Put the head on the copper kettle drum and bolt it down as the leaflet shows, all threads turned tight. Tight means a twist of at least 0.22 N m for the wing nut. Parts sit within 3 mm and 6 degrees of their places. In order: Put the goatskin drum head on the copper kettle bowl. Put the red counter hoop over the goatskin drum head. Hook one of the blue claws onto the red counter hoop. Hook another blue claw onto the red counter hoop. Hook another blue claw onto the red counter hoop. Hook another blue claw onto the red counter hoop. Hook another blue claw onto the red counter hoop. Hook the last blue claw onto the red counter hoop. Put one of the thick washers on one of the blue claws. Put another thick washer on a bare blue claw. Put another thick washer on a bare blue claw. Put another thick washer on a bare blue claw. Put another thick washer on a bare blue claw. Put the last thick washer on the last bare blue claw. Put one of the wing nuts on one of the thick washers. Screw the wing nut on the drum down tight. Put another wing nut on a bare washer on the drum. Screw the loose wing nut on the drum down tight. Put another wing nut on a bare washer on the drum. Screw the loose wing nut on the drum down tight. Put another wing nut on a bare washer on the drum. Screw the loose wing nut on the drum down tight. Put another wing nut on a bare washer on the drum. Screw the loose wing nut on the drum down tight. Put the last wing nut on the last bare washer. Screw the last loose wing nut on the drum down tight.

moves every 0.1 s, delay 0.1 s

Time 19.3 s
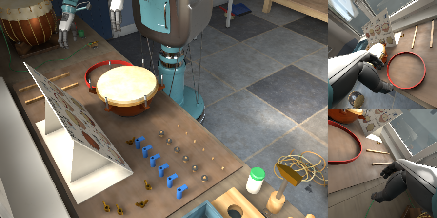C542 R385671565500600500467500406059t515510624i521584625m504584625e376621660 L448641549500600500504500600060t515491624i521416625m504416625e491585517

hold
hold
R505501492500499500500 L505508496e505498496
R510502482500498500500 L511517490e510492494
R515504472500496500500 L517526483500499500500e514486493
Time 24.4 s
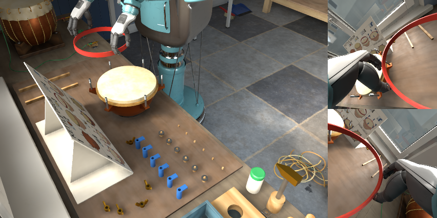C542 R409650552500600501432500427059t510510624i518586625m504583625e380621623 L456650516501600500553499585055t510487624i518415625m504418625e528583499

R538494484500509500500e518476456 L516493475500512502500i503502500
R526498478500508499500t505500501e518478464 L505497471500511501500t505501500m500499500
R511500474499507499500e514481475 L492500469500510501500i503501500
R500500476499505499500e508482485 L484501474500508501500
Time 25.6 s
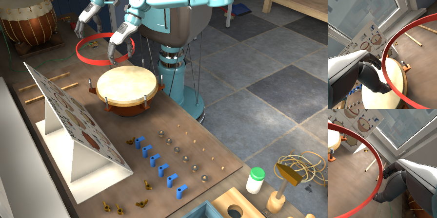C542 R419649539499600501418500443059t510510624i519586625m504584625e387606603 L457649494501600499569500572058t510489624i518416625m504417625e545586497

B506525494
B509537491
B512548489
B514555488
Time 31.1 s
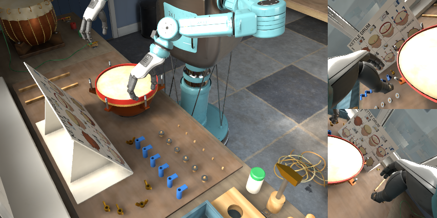C542 R430634515501600501442501419060t515509624i521584625m504584625e408597599 L482649440501600501578499562059t515490624i521416625m504416625e572588446

R457490539500471500500 L496509470499502501500
R456491538500472500500e510500553 L494509473500502500500
R457493537500474501500e510500540 L492508477500502500500
R461496535500477501500 L492508481
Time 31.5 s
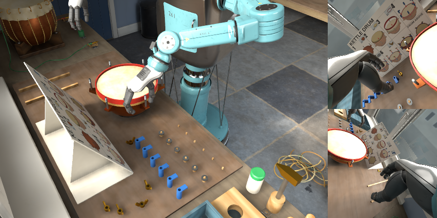C542 R413629532501600500480501402060t515509624i521584625m504584625e411599626 L480653427501600501581499559059t515490624i521416625m504416625e571591446

R467503530500482501500 L492509485499501501500e490504499
R473508524500487501500 L493508488e492501500
R483513517501491500500 L496508493500501500500
R491515509501494500500 L498508496
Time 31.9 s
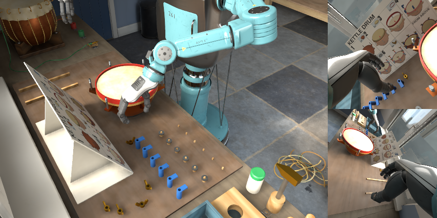C542 R398629545500600499506499400060t515509624i521584625m504584625e414600635 L476656421500600500582500558059t515490624i521416625m504416625e567592445

R496511503 L498505498
L499502500
hold
hold
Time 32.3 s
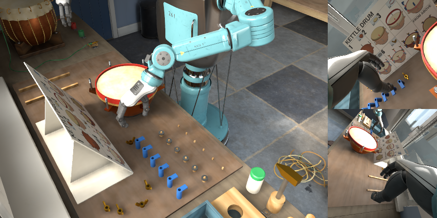C542 R396634548500600500511500401060t515509624i521584625m504584625e415601636 L475658420500600501582499557059t515490624i521416625m504416625e565593445

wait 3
R500500501
hold
hold
R499500500500499500500
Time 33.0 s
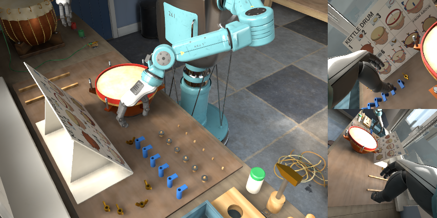C542 R396634548500600500511500401060t515509624i521584625m504584625e415601636 L475658420500600501582499557059t515490624i521416625m504416625e565593445

hold
hold
R500503500e499506499 L500503500e501514498
R500510499e498521497 L499511500e505538496
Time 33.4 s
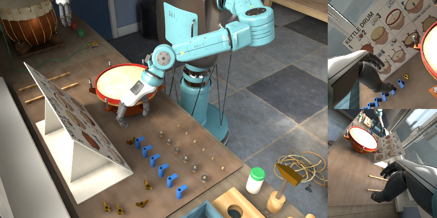C542 R396634548500600500512500401060t515509624i521584625m504584625e415601636 L475658420500600501582499557059t515490624i521416625m504416625e565593445

R500520498e496534495 L499521499e506558495
R499524499e496540495 L500525498e504564496
R499522500e496539496 L501522499e502561498
R501515501e497534495 L501514500e500553499
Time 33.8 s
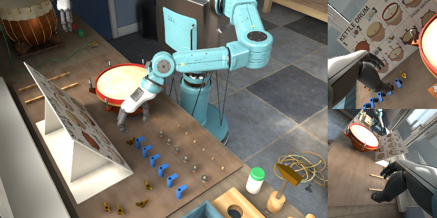C542 R396641548500600500512500401060t515509624i521584625m504584625e413613635 L475666420501600501582499557059t515490624i521416625m504416625e567614444

Re498525495 Le498540502
R501501501 L500499500
R500499501 Le499507502
hold
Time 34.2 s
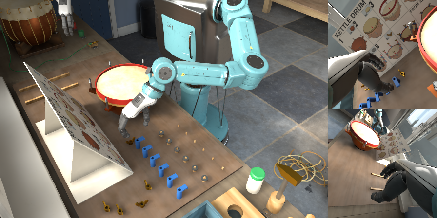C542 R396645548500600500512500401060t515509624i521584625m504584625e412624633 L476670419500600501582499558059t515490624i521416625m504416625e567631444

hold
hold
Lt500501500i500499500
Lt500504501i500495501m500497501
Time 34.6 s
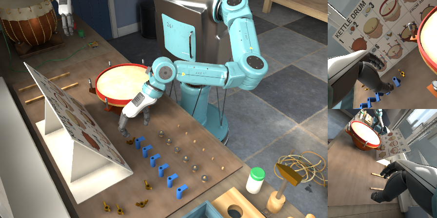C542 R396645548500600500512500401060t515509624i521584625m504584625e412624633 L476669420500600500582499557059t515490624i521416625m504416625e567631444

Lt500512501i501489501m501491501
Lt500516500i502482500m501484501
Lt500517498i502484498m502482500
Lm501486499
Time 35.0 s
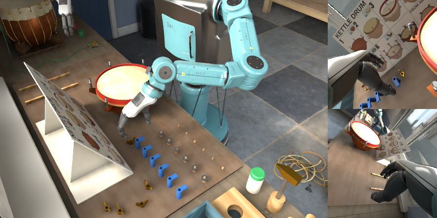C542 R396645548500600500512500401060t515509624i521584625m504584625e412624633 L476669420500600500582499557086t515504625i523401626m505404626e567631444

Li501496499m501493499
hold
hold
Lt500501500
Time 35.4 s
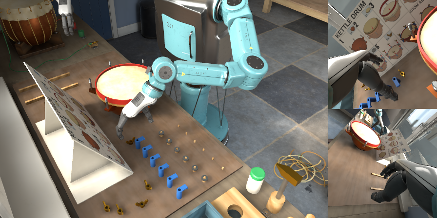C542 R396645548500600500512500401060t515509624i521584625m504584625e412624633 L476669420500600500582499557096t515511623i524394624m506394625e567631444

L501504501t500491501i500505501m500505500
L503511503499500500500t500485501i500510501m500511500
L504516504t500485501i500512501m500512500
L503517503t500488500i500512500m500512500
L502513502500500501500t500488500i500511500m500512500
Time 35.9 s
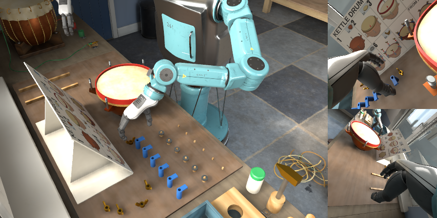C542 R396645548500600500512500401060t515509624i521584625m504584625e412624633 L477673421500600500582500557080t515499624i524404626m506403625e568633445

L501507501t500487500i500511500m500512500
Lt500493500i500511500m500512500
Lt500496500i500509500m500505500
Lt500497500i500505500m500505500
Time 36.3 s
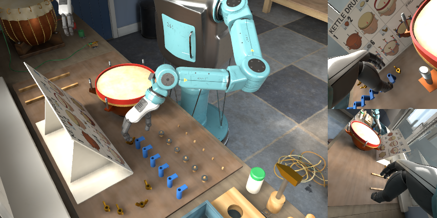C542 R396645548500600500512500401060t515509624i521584625m504584625e412624633 L477677421499600500582501557053t515486624i524418626m506418625e569635445

Lt500501500i500501500m500501500
Lt500494499i500503499m500504499
L500501500t500499500i500501500m500501500
L500507500500499500500t500496500i500503500m500502500
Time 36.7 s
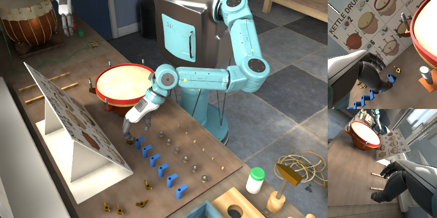C542 R396645548500600500512500401060t515509624i521584625m504584625e412624633 L477677421499600500582501557045t515483624i524424625m506423625e569635445

L501514499t500501500i500499500
L501517500
L501515500i500499500
L500511500
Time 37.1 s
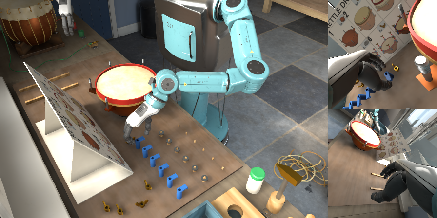C542 R396645548500600500512500401060t515509624i521584625m504584625e412624633 L477682421499600500581501558044t515482624i524424625m506424625e570636446

L500508500
L500504500
hold
L500500500
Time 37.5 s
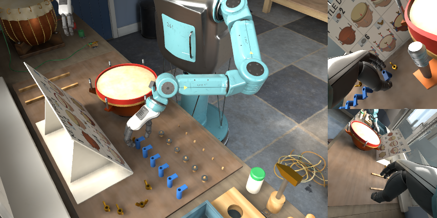C542 R396645548500600500512500401060t515509624i521584625m504584625e412624633 L477685421499600500581501558044t515483624i524424625m506424625e570638446

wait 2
Lt500495500i500505500m500505500
Lt500490500i500511500m500510500
Lt500492500i500508500m500508500
Lt500496500i500501500m500501500
Lt500493499i499501499m500501499
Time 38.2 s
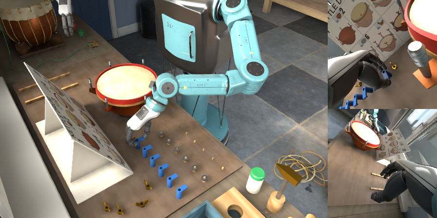C542 R396645548500600500512500401060t515509624i521584625m504584625e412624633 L477685421499600500581501558030t515476624i524432626m506432625e570638446

hold
L500495500t500493498i500504499m500503499
L500485500t501493499
L500473500500495500500
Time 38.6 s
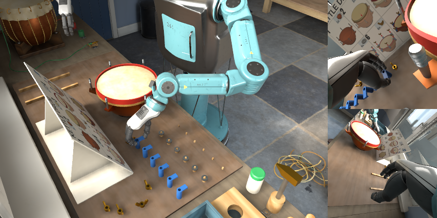C542 R396645548500600500512500401060t515509624i521584625m504584625e412624633 L477684421499600500581501558028t515474624i524431625m506431625e570638446

L500464501500485500500
L500461504500476500500m500504500
L500462507500470500500i499504500e480486496
L500465510500468499500
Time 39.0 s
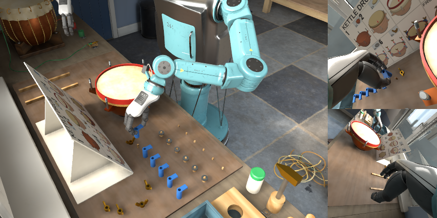C542 R396645548500600500512500401060t515509624i521584625m504584625e412624633 L478669422499600500564501576028t515474624i524431625m506431625e567634445

L500469513500467499500
L500473515500467500500
L501476518500467500500e466488502
L501478521501467499500e468473500
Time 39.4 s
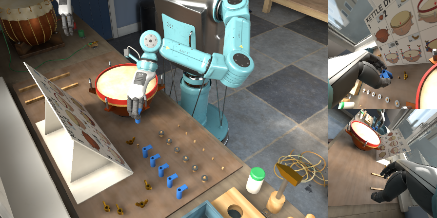C542 R396645548500600500512500401060t515509624i521584625m504584625e413624633 L478656427499600499522501598028t515474624i524432626m506432626e555629444

L500480523501468499500e473447499
L501480523500468499500e477430503
L504479523500467499500e477428511
L504479526500468500500e477437517
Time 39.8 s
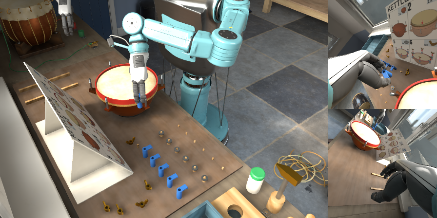C542 R396645548500600500512500401060t515509624i521584625m504584625e412624633 L479648437500600500475501597028t515474624i524432626m506432626e544610445

L503482528500471500500e478452519
L503490525500476500500e483466517
L502502516501485500500e488479512
L501510508501492500500e493492506
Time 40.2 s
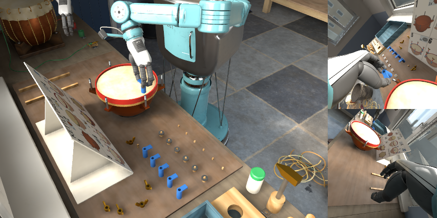C542 R396645548500600500512500401060t515509624i521584625m504584625e412624633 L480642448500600499441501580028t515474624i524432626m506432626e536589453

L500508502e497498502
hold
L500500500
hold
hold
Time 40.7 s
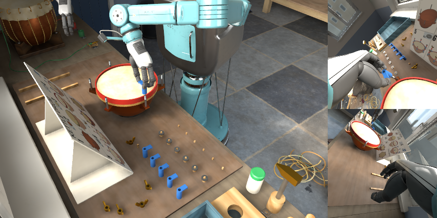C542 R396645548500600500512500401060t515509624i521584625m504584625e412624633 L480645449500600500437500578028t515474624i524432626m506432626e534587454

L500502501499500498500
L500504502498500497500e493498503
L500506502e493495506
L500505501499500499500e496495504
L500505500e498496503
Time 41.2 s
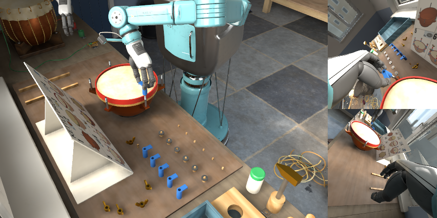C542 R396645548500600500512500401060t515509624i521584625m504584625e413624633 L481646449503600498437504578028t515474624i524432626m506432626e532586456

L500506500e499495503
L500510500e498496503
L500513500e496496504
L500517500e496497504
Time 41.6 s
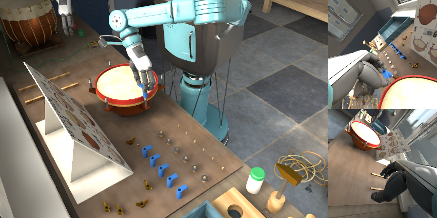C542 R396645548500600500512500401060t515509624i521584625m504584625e412624633 L481649449504600498437504578028t515474624i524432626m506432626e531584457

L500519500e495500503
L500518500
L500512500
L500508500
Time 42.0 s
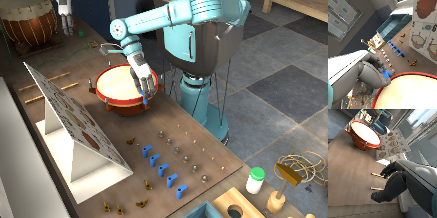C542 R396645548500600500512500401060t515509624i521584625m504584625e412624633 L480657449504600498437504578028t515474624i524432626m506432626e529584458

L500505500
hold
hold
hold
